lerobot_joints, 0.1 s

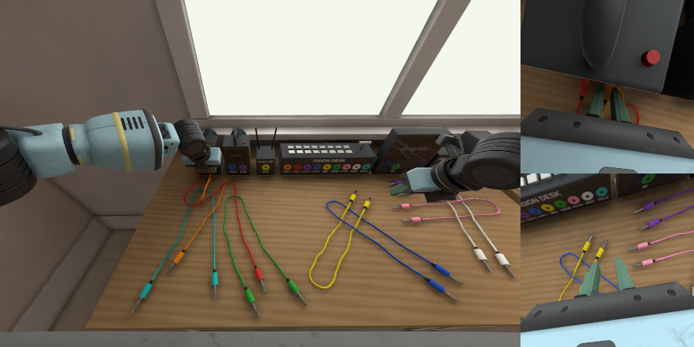R joints 121 79 -98 121 72 -69 46, 488 -385 127, 42 1 -91, 1 -100 -1, 27. L joints 120 30 -110 85 74 -60 62, 645 179 58, 40 0 -92, 1 -100 0, 13. Torso joints 415. Base. Head 0 46. Camera 188 0 503, 70 0 -71, 0 -100 0
{"right_j1.pos": 121.0, "right_j2.pos": 78.7, "right_j3.pos": -98.0, "right_j4.pos": 121.3, "right_j5.pos": 72.1, "right_j6.pos": -68.6, "right_j7.pos": 45.7, "right_grip.pos": 25, "left_j1.pos": 120.1, "left_j2.pos": 30.2, "left_j3.pos": -110.4, "left_j4.pos": 84.6, "left_j5.pos": 74.1, "left_j6.pos": -59.6, "left_j7.pos": 62.3, "left_grip.pos": 12, "t1.pos": 414.8, "forward.pos": 0.0, "left.pos": 0.0, "turn_left.pos": 0.0, "pan.pos": 0.0, "tilt.pos": 45.7}

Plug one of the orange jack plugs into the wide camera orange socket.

{"right_j1.pos": 121.0, "right_j2.pos": 78.7, "right_j3.pos": -98.1, "right_j4.pos": 121.2, "right_j5.pos": 72.1, "right_j6.pos": -68.5, "right_j7.pos": 45.6, "right_grip.pos": 25, "left_j1.pos": 120.1, "left_j2.pos": 30.6, "left_j3.pos": -110.4, "left_j4.pos": 85.4, "left_j5.pos": 72.7, "left_j6.pos": -59.0, "left_j7.pos": 63.2, "left_grip.pos": 0, "t1.pos": 414.8, "forward.pos": 0.2, "left.pos": 0.0, "turn_left.pos": 0.0, "pan.pos": 0.0, "tilt.pos": 45.6}
